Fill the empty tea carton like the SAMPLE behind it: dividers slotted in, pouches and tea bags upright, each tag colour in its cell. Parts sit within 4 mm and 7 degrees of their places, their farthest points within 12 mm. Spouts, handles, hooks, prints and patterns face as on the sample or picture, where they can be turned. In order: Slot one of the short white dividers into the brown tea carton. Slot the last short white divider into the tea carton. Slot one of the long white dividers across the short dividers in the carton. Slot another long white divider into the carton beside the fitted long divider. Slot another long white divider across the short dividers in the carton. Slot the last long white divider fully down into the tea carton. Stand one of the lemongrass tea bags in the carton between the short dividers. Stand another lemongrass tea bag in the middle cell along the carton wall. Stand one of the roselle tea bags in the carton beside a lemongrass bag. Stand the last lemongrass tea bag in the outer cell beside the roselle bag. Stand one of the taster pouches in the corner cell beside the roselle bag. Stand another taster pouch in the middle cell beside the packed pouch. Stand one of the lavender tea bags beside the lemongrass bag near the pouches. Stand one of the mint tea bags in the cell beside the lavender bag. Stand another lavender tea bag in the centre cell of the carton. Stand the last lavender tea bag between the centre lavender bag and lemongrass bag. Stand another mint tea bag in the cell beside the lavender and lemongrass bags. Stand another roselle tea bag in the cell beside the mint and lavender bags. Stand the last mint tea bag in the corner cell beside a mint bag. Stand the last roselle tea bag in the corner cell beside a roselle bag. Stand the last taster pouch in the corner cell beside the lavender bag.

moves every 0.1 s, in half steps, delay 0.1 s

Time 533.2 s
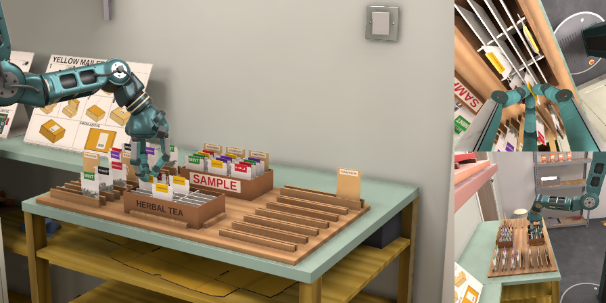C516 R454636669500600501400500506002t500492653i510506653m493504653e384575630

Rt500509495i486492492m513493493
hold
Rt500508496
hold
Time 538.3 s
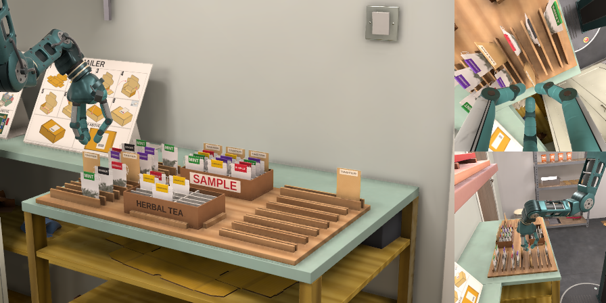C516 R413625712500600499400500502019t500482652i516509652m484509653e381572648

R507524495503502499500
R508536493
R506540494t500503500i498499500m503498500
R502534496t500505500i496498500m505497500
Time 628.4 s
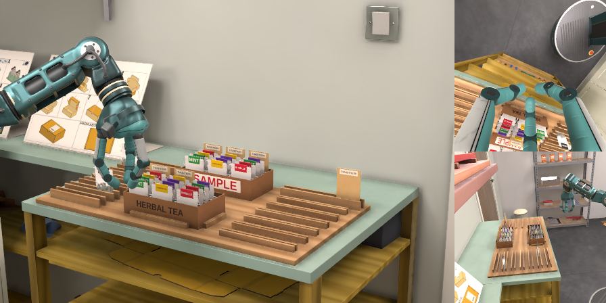C516 R457617592500600500425500566020t500482652i516509652m484509652e388582585

R502500496 B560495421
B562495421
B561495423
B559495425
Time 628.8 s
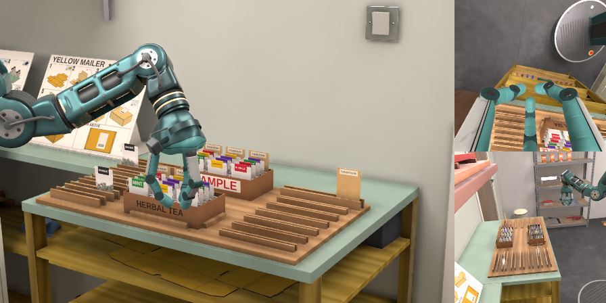C516 R485617560500600500442500581020t500482652i516509652m484509652e415581569

B555496430
B550496440
B542497449
B533498460
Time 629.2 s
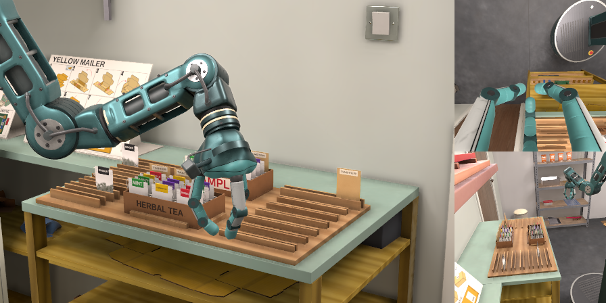C516 R502618527499600500460500591020t500482652i516509652m484509652e435581552

R496498503 B524498472
B514499484
R496496507 B505499497
B502499507
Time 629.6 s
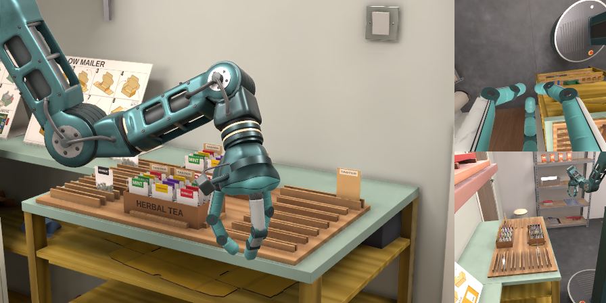C516 R507618515499600500466500594020t500482652i516509652m484509652e440581546

B503499514
R500500500 B506499523
B509499532
R505504498 B512499540
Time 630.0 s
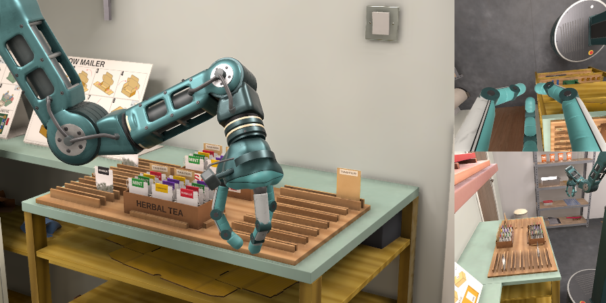C516 R510617521500600500462500592020t500482652i516509652m484509652e443582548

B514499548
R501500503 B515500556
B517500564
B519500570
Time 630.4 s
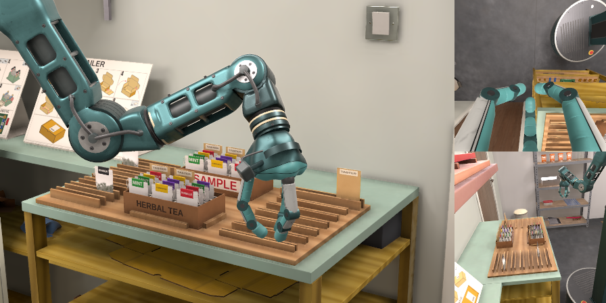C516 R521618537500600500449500586020t500482652i516509652m484509652e451581555

B520500576
R502500501 B521501581
B523501585
B524501588
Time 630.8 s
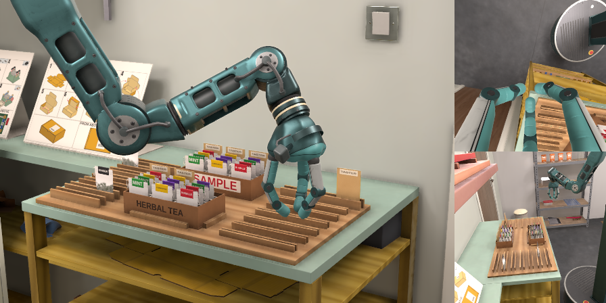C516 R532617564500600500432500573020t500482652i516509652m484509652e459581567

B524502590
B524502592
R499500502 B524502590
B524502588
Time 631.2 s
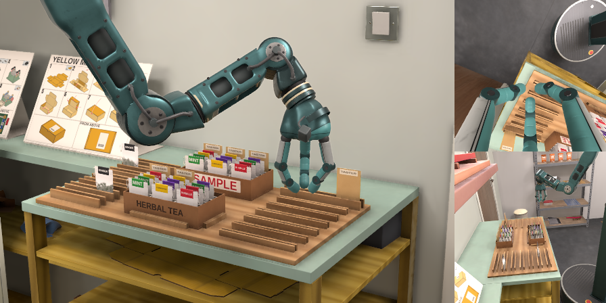C516 R536617597500600500416500554020t500482652i516509652m484509652e466581583

B523502586
B523502584
B522502579
B520502574
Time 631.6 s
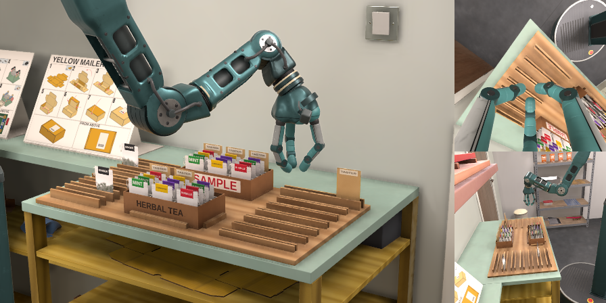C516 R533617630500600500405500533020t500482652i516509652m484509652e468581598

R501500498 B518502568
B517502560
B515501552
B513501545
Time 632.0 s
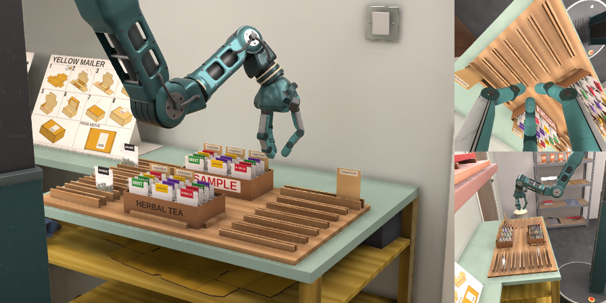C516 R525617654500600500401500514020t500482652i516509652m484509652e467581610

B511501537
B508501528
R501500498 B506501519
B503501510
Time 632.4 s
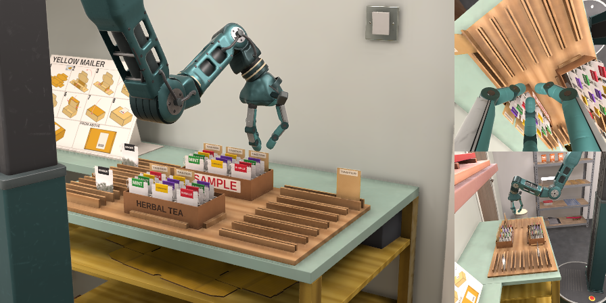C516 R518618667500600500400500503020t500482652i516509652m484509652e466581616

R500498496
hold
hold
hold
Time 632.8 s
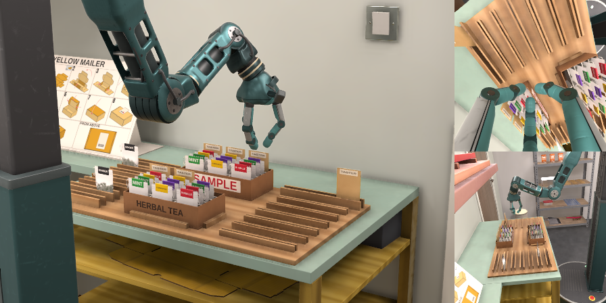C516 R518617668500600500400500502020t500482652i516509652m484509652e465582616

hold
R515498502 B500500500
R534496501
R562490500
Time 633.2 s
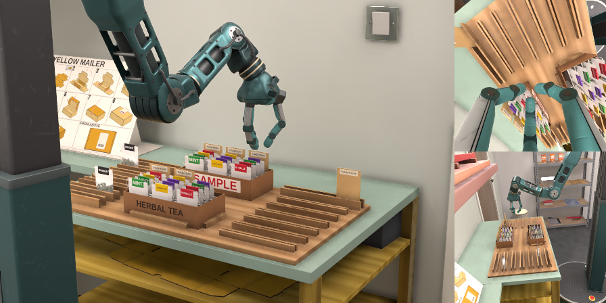C516 R520617668500600500400500502020t500482652i516509652m484509652e467581617

R584488501
R598486501500498500500
R600486501
R600484501
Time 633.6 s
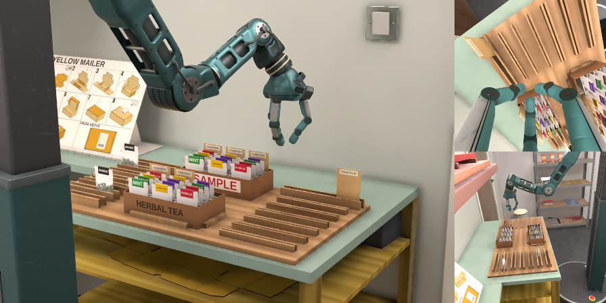C516 R538615668499600499400499501020t500482652i516509652m484509652e480573622

R600484501501498498500
R598484501
R593486501
R579490502
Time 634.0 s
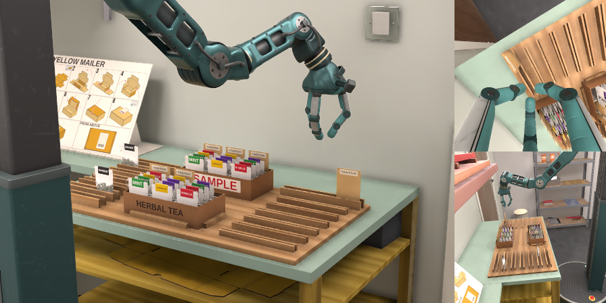C516 R560611668499600499400499500020t500482652i516509652m484509652e494560626

R559492501
R532494500
R513496501
hold
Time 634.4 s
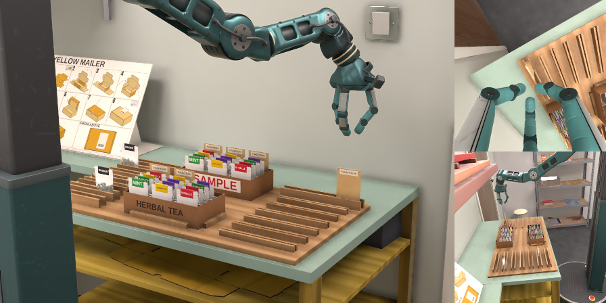C516 R571610668500600500400500501020t500482652i516509652m484509652e501551628

hold
hold
R500502500
R500510500e498512499
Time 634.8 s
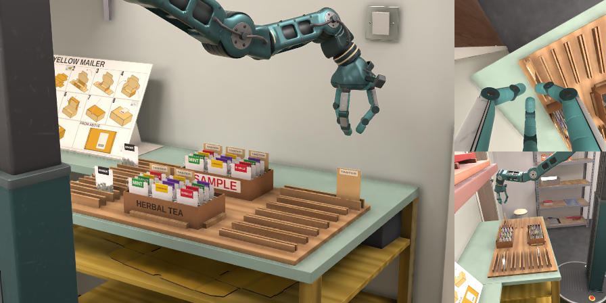C516 R571610668500600500400500501020t500482652i516509652m484509652e501551628

R500526500e500528500
R500540500e500542500
R499548502e500546500
R500550500e500546500
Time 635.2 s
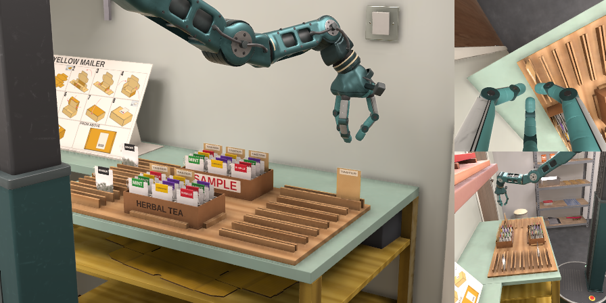C516 R571617668500600500400500501020t500482652i516509652m484509652e501559628

R500542500e500544500
R500528500e500536500
hold
hold
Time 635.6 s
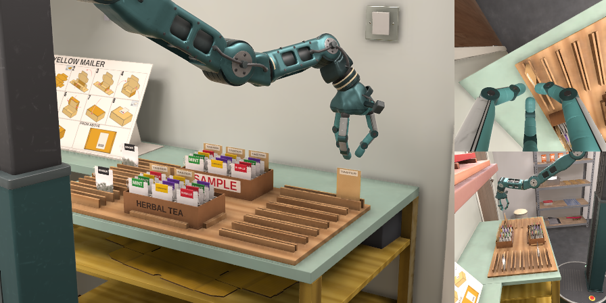C516 R571625668500600500400500501020t500482652i516509652m484509652e501567628

hold
hold
R500504500500498500500
R500514500
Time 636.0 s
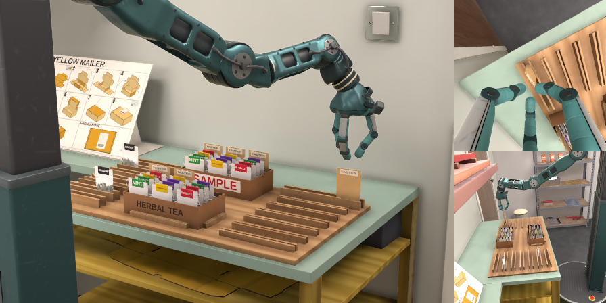C516 R571624668500600500400500500020t500482652i516509652m484509652e501566628

R498524499500498500500
R500536500500498500500
R498542499500498500500t500502500i498499500m502499500
R500534500t500504500i496498500m504498500
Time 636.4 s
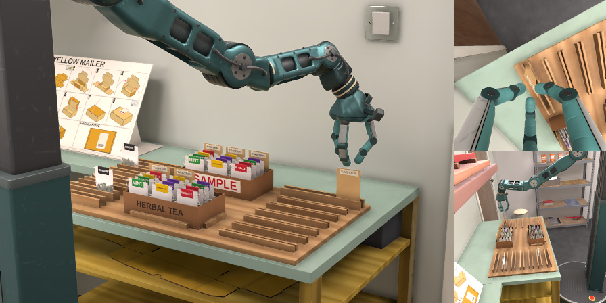C516 R570631668500600500400500499020t500482652i516509652m484509652e501566628

R500524500m504498500
R500512500t500504500i496498500m504497500
Rt500504500i496498500m504497500
Rt500504500i496498500m504497500
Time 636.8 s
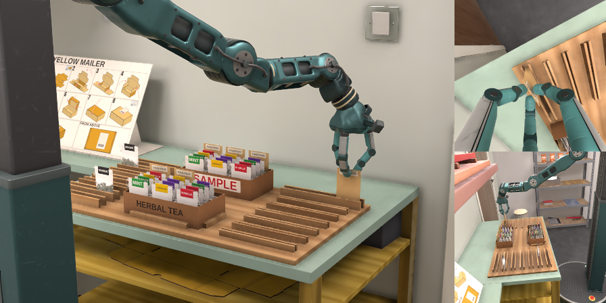C516 R570635668500600500400500498010t500487652i512507652m488507653e501565628

Rt500504500i496498500m505497500
Rt500504501i499500500m505497500
Rt500499500m505497499
Rt500503498i493496496m506497496
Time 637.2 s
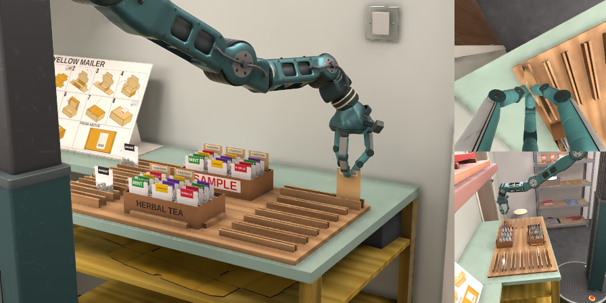C516 R570635668500600500400500498003t500491653i511506653m492504654e501565628

Rt500507495i488493493m510494493
Rt500510494i484491490m513493490
hold
Rm512493492
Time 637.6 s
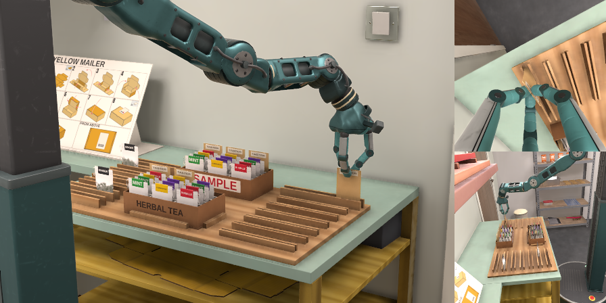C516 R570635668500600500400500498000t500492651i509505652m494503652e501565628

Rt500508496
Ri486492492
R500498500
R500490500e501488498
R500474500e500472500
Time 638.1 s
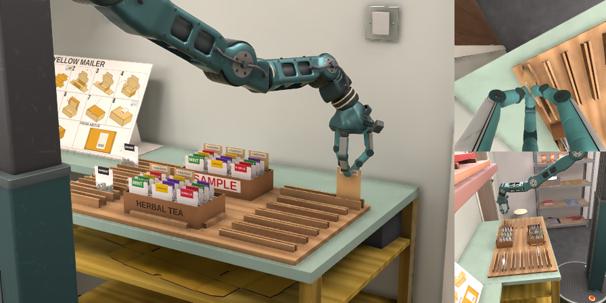C516 R570634668500600500400500498000t500492651i509505652m494503651e501565628

R500458500e501462498
R500452500e499460497
R498456499e501460498
R500464500e502456501
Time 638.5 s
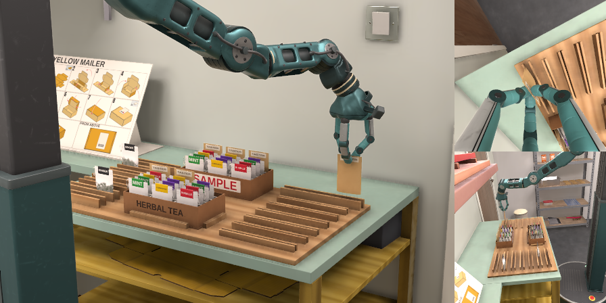C516 R570624668500600500400500498000t500492651i509505652m494503651e501556628

R500482500e502470501
hold
hold
hold
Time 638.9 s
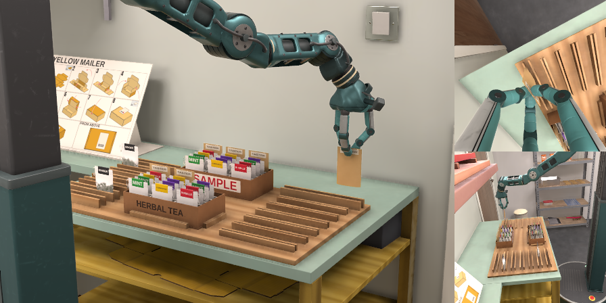C516 R570622668500600500400500498000t500492651i509505652m494503651e501552628

hold
R482498499
R461498497
R433498493
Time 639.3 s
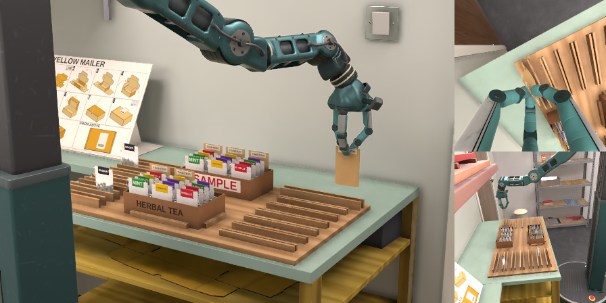C516 R567622668500600500400500498000t500492651i509505652m494503651e497559627

R412494490497502501500
R398496487497504501500
R393496487497504501500
R390496487
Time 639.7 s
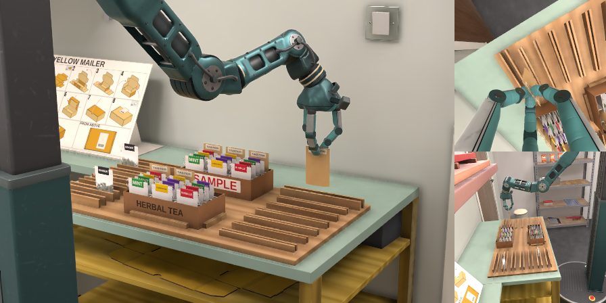C516 R546621665501600499400501500000t500492651i509505652m494503651e481575621

R392496488496502503500
R393496487496504503500
R395496488496504503500
R392496488
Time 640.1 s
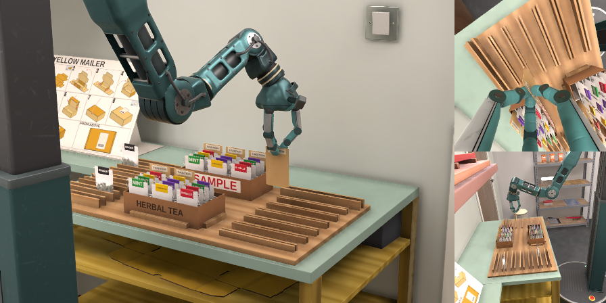C516 R523620662500600497400500503000t500492651i509505652m494503651e467584615

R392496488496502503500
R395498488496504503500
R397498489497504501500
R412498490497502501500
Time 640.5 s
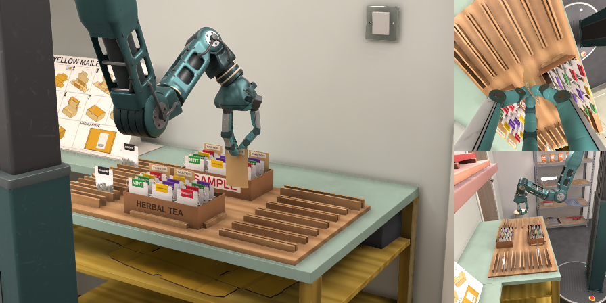C516 R500619660500600496400500505000t500492651i509505652m494503651e456588608

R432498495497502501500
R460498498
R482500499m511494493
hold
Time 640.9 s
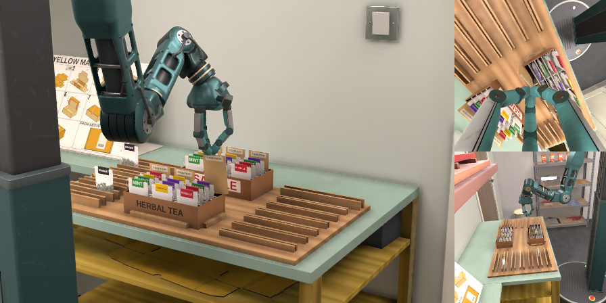C516 R490619659500600495400500506000t500492651i506504651m494503651e452589606

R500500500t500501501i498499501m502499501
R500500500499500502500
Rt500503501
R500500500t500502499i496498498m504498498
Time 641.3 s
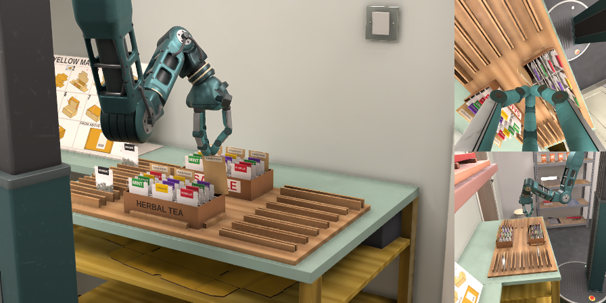C516 R489619658499600494400500506000t500491653i507504653m493504654e452589607

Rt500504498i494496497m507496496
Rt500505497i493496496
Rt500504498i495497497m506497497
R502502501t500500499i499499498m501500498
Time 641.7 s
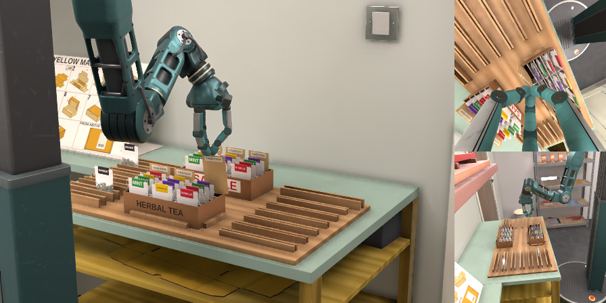C516 R490619659499600494400499506000t500492653i507504653m494504653e452589607

R502504501t500496500i503502499m496502499
R504508500503498499500t500495500i504503500m495503499
R506512497504496500500i504502500
R511512492505494498500
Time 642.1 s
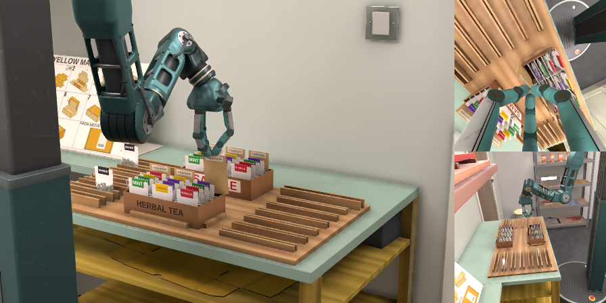C516 R490620658499600496400499504008t500487653i511506653m490506652e452590605

R512510491505492498500
R509508491505492498500t500501500i499500500
R507506495504494500500t500505500i496498500m504498500
R504504497
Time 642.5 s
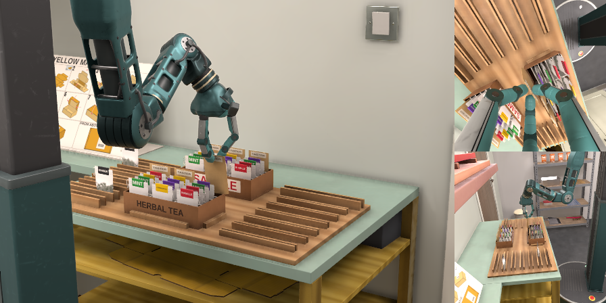C516 R493622657500600500400500499008t500488653i511506653m489506652e451591601

Rt500505500i498499500m504498500
R501500498t500499500i500500499m505497500
Rm505497500
Rt500505497i492496496m505497496
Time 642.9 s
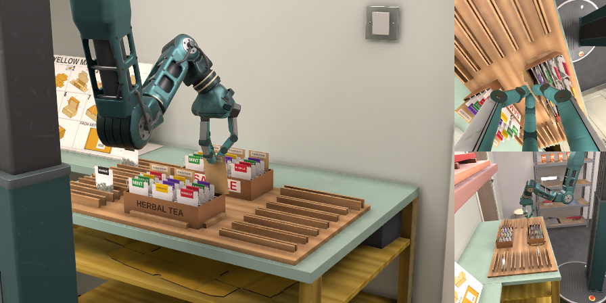C516 R493622657500600500400500499004t500490653i511507653m493504653e451591601

Rt500510495i487492493m509495493
Rt500513494i483490491m512493491
Ri485491491
Rm512493492
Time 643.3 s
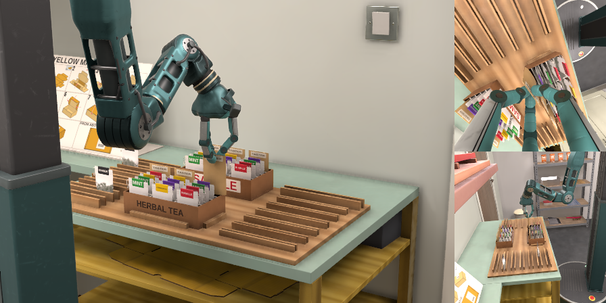C516 R493622657500600500400500499000t500493652i509505652m494503652e451591601

hold
hold
R500496500
R499492502
R498492504502502501500
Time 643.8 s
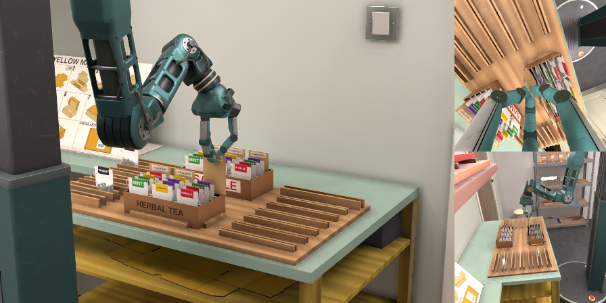C516 R493622657500600500400500499000t500493652i509505652m494503652e451591601

R494492506501504503500
R492494507501506503500
R491496509499508502500
R491498509499508502500
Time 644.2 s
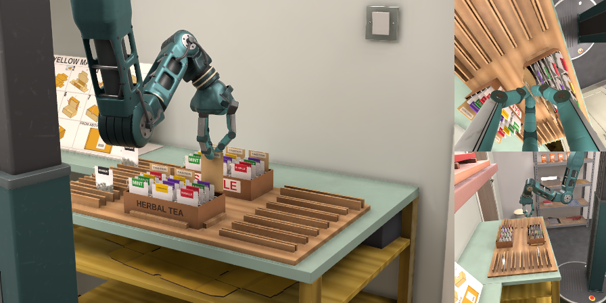C516 R491620658498600500400498503000t500493652i509505652m494503652e452590603

R492498507501508503500
R494500503501506503500
hold
hold
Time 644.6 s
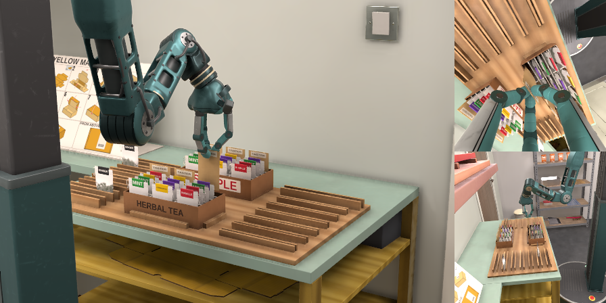C516 R490620659497600500400497507000t500493652i509505652m494503652e452590605

R500500500
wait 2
R500506500496500498500
R500512500495500497500
R500520500
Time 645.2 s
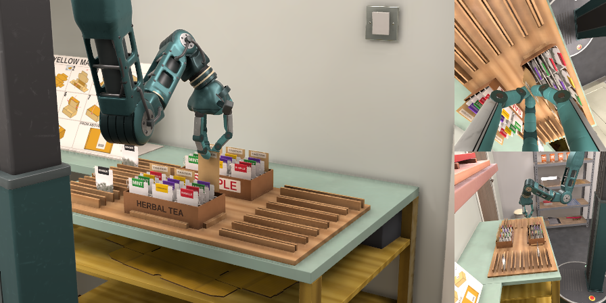C516 R490621659498600498400498507000t500493652i509505652m494503652e452590605

R500526500499500497500
R498536499
R500542500
R500540500
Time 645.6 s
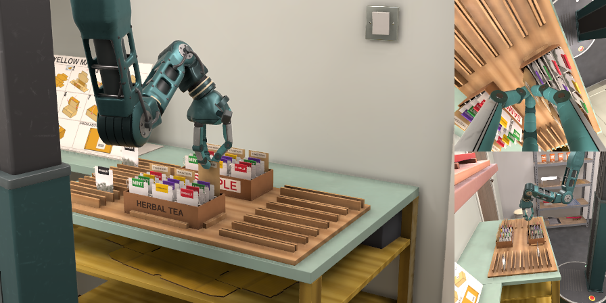C516 R490629659499600498400499507000t500493652i509505652m494503652e451590603

R500532500500500500500
R500520500t500506497i490494494m508496495
R500510500t500499499i497499498m500500499
Rt500494500i503502500m494503500
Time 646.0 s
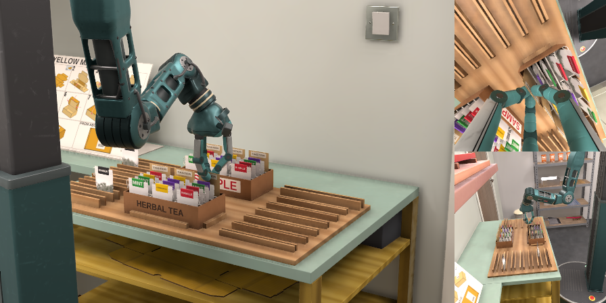C516 R490634659499600498400499507001t500492652i509505652m494504652e450591601

Rt500493501i503502500m494504501
Rt500494501i503502500m494504501
Rm497502501
Rt500499500i501500500
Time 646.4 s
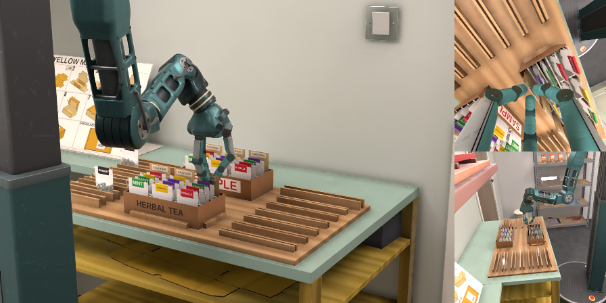C516 R490634659499600498400499507013t500485653i513507652m487507653e450591601

R500496500t500501500
R501482498
R499466493t500498500i502501500m498501500
R495454472t500491500i507504500m493504500
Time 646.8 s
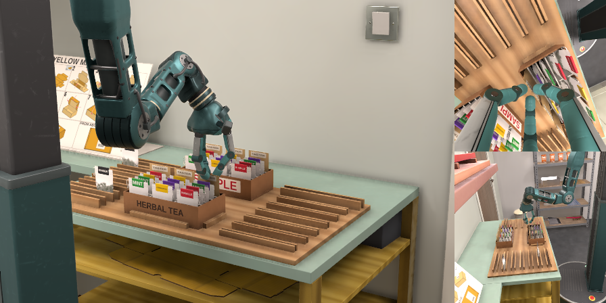C516 R490630659499600498400499507013t500485653i513508652m487508653e450591602

R492452445500498500500t500486500i512507500m488507500
R488460418503498499500t500487500i511507500m489507500
R484468404
R486476414500498500500
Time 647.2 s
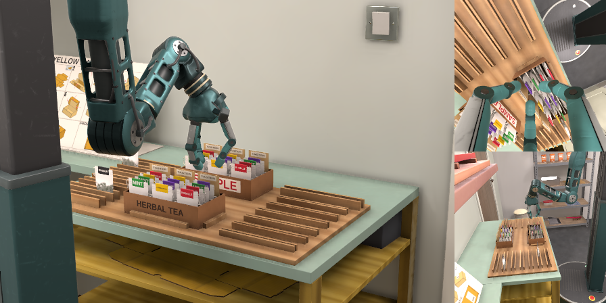C516 R487621643500600499400500506041t500470653i525514652m475514653e446593590

R489484437500498500500
R494492465
R498496487
hold
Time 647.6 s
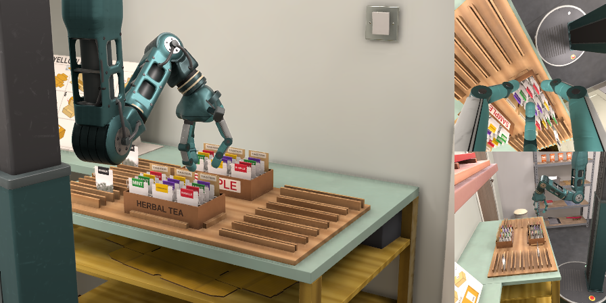C516 R486619634500600500400500505044t500469653i526515652m474515653e443593583

hold
hold
hold
R500500500
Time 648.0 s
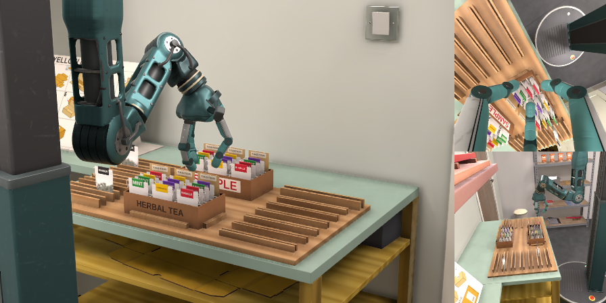C516 R486619634500600499400500505044t500469653i526515652m474515653e443593583

hold
hold
hold
hold
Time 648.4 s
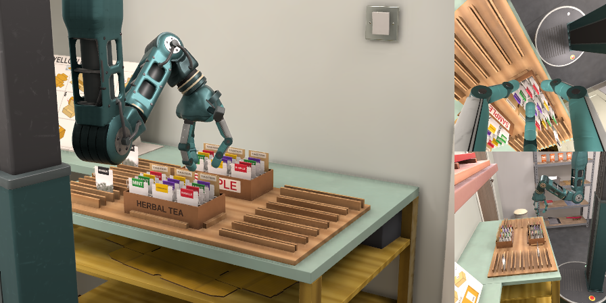C516 R486619634500600499400500505044t500469653i526515652m474515653e443593583

hold
hold
hold
hold
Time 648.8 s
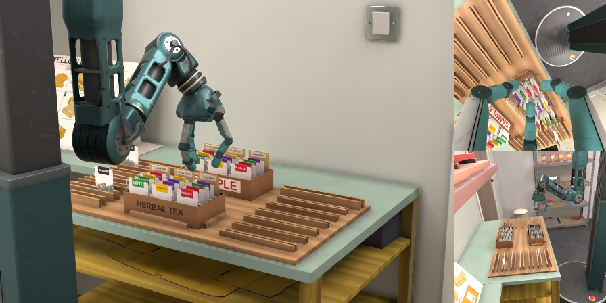C516 R486619634500600499400500505044t500469653i526515652m474515653e443593583

done
